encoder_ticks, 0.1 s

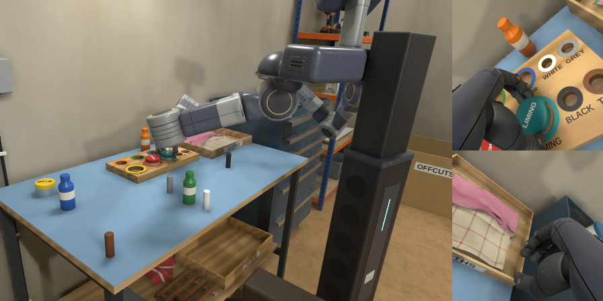R joints 32 55 -49 95 32 -84 17, 594 -158 167, 14 -1 -99, 96 23 13, 24, tips 15 27 124, 21 66 125, 4 66 125, -12 67 122, -27 69 109. L joints 55 72 -92 90 40 -68 61, 575 282 52, 0 0 -100, -95 -31 0, 53, tips 15 -11 124, 24 -79 126, 6 -79 125, -10 -43 56, -22 -42 51. Torso joints 536. Base. Camera -520 827 501, 75 -57 -33, -59 -81 7
2412,2674,1490,3127,2416,1094,2241,24,15,27,124,21,66,125,4,66,125,-12,67,122,-27,69,109,2669,2863,1004,3075,2502,1275,2739,53,15,-11,124,24,-79,126,6,-79,125,-10,-43,56,-22,-42,51,536,0,0,2048

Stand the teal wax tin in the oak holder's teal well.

2412,2674,1490,3127,2416,1094,2241,24,15,27,124,21,66,125,4,66,125,-12,67,122,-27,69,109,2670,2863,1004,3075,2502,1275,2739,69,15,-3,124,24,-89,126,6,-90,125,-10,-41,59,-22,-41,53,536,0,0,2048
